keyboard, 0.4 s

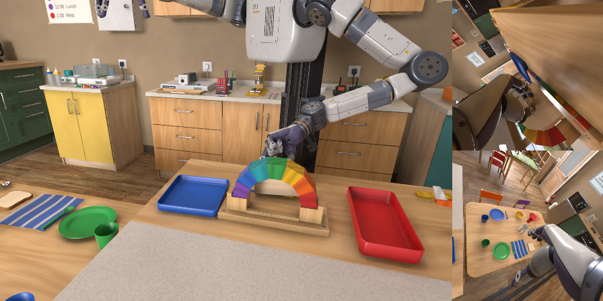R -276 -58 842, 0 100 0, -84 0 -54, 96, tips 15 -12 123, 21 106 124, 4 106 125, -13 107 122, -28 104 102. L 142 324 665, -17 31 -93, 93 -25 -26, 16, tips 16 -31 124, 25 -63 126, 7 -62 125, -10 -43 56, -22 -42 51. Base. Camera 400, 0 38 92, 100 0 0

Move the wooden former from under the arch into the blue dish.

L> a28 r33 w17 i13 q1 l2 x15
